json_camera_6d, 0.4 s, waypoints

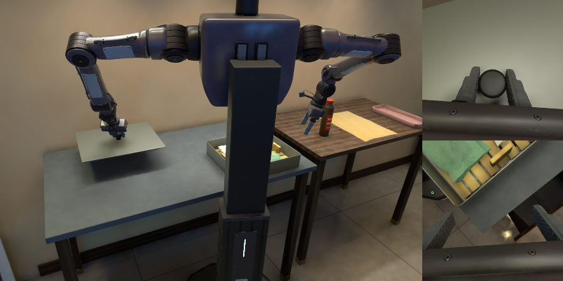R 454 -65 1554, -32 82 47, 16 -44 88, 110. L -445 -30 1545, -4 43 90, 100 2 3, 35. Base. Camera 1630, 2 -89 -45
{"right": {"position": [0.454, -0.065, 1.554], "rotation": [-0.933, -0.359, -0.011, 0.159, -0.440, 0.884], "gripper": 0.110}, "left": {"position": [-0.445, -0.030, 1.545], "rotation": [0.005, -0.902, 0.432, 0.999, 0.020, 0.031], "gripper": 0.035}, "base": [0.000, 0.000, 0.000]}

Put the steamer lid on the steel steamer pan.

{"right": {"position": [0.455, -0.065, 1.555], "rotation": [-0.933, -0.359, -0.011, 0.159, -0.440, 0.884], "gripper": 0.110}, "left": {"position": [-0.300, -0.027, 1.549], "rotation": [0.006, -0.903, 0.429, 1.000, 0.017, 0.022], "gripper": 0.000}, "base": [0.000, 0.000, 0.000]}
